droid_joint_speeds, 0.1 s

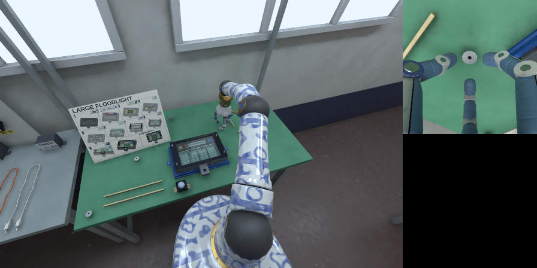R joints 30 69 26 55 -28 61 -111, 649 -197 861, 0 -1 -100, -27 96 -1, 40, tips 0 -28 147, 24 14 147, -24 14 147. Torso joints 586. Base. Camera 14 129 1605, 61 -19 -77, -29 -96 0

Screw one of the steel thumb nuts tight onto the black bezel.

[-0.02, 0.07, -0.02, -0.03, -0.01, -0.04, 0.01, 0.72, 0.000, 0.000, 0.000, 0.000, 0.000, 0.000, 0.000, 0.000, 0.000, -0.001, 0.000, 0.000, 0.00]
